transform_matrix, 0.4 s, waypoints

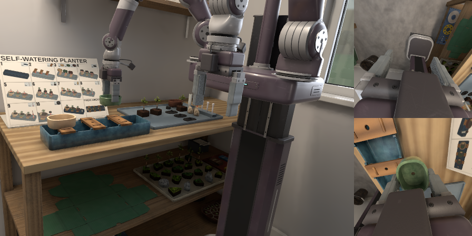R 329 -441 135, -1 0 -100, 0 -100 0, 69. L 379 167 251, 0 0 -100, 0 -100 0, 94. Base. Camera 839 556 380, -64 -72 -27, -76 64 10
right matrix: 1.000 -0.001 -0.007 0.329 -0.001 -1.000 -0.002 -0.441 -0.007 0.002 -1.000 0.135; gripper: 0.069
left matrix: 1.000 0.000 -0.001 0.379 0.000 -1.000 0.003 0.167 -0.001 -0.003 -1.000 0.251; gripper: 0.094
base: 0.000 0.000 0.000

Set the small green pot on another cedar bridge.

right matrix: 1.000 0.014 0.001 0.420 0.014 -1.000 -0.001 -0.372 0.001 0.001 -1.000 0.122; gripper: 0.064
left matrix: 1.000 0.000 -0.001 0.378 0.000 -1.000 0.001 0.167 -0.001 -0.001 -1.000 0.251
